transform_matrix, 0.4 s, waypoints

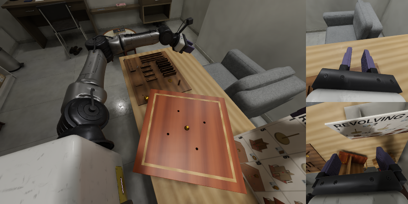R 627 5 300, 0 0 -100, 0 -100 0, 94. L 578 557 222, 88 -18 -45, -26 -96 -13, 28. Base. Head 71 58. Camera 183 65 575, 17 50 -85, 95 -33 0
right matrix: 1.000 0.000 0.000 0.627 0.000 -1.000 0.000 0.005 0.000 0.000 -1.000 0.300; gripper: 0.094
left matrix: 0.403 -0.259 0.878 0.578 -0.227 -0.957 -0.178 0.557 0.886 -0.128 -0.445 0.222; gripper: 0.028
base: 0.000 0.000 0.000
head: 1.239 1.009

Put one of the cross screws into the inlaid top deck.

left matrix: 0.161 -0.063 0.985 0.584 -0.515 -0.857 0.029 0.633 0.842 -0.512 -0.170 0.230
